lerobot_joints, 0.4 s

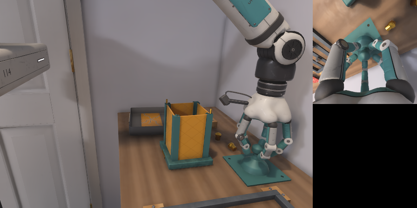R joints 7 61 70 0 49 -7, 716 -78 62, -1 0 -100, 100 0 -1, 43, tips 0 -29 147, 27 -9 147, 18 24 147, -17 24 147, -28 -9 147. Torso joints 768. Base. Camera 369 -463 342, 19 92 -34, 98 -19 1
{"j1.pos": 6.8, "j2.pos": 61.4, "j3.pos": 69.5, "j4.pos": -0.1, "j5.pos": 49.3, "j6.pos": -6.5, "grip.pos": 27, "thumb_x.pos": 0.0, "thumb_y.pos": -29.5, "thumb_z.pos": 146.8, "index_x.pos": 27.4, "index_y.pos": -9.2, "index_z.pos": 146.6, "middle_x.pos": 17.6, "middle_y.pos": 24.1, "middle_z.pos": 146.6, "ring_x.pos": -17.4, "ring_y.pos": 23.8, "ring_z.pos": 146.7, "little_x.pos": -27.7, "little_y.pos": -9.1, "little_z.pos": 146.6, "t1.pos": 767.9, "forward.pos": 0.0, "left.pos": 0.0, "turn_left.pos": 0.0}

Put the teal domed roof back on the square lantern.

{"j1.pos": 6.7, "j2.pos": 62.8, "j3.pos": 69.0, "j4.pos": -0.1, "j5.pos": 48.2, "j6.pos": -6.5, "grip.pos": 27, "thumb_x.pos": 0.0, "thumb_y.pos": -30.1, "thumb_z.pos": 146.4, "index_x.pos": 27.7, "index_y.pos": -9.3, "index_z.pos": 146.7, "middle_x.pos": 17.6, "middle_y.pos": 24.2, "middle_z.pos": 146.5, "ring_x.pos": -16.9, "ring_y.pos": 23.4, "ring_z.pos": 146.9, "little_x.pos": -28.0, "little_y.pos": -9.2, "little_z.pos": 146.7, "t1.pos": 768.0, "forward.pos": 0.0, "left.pos": 0.0, "turn_left.pos": 0.0}
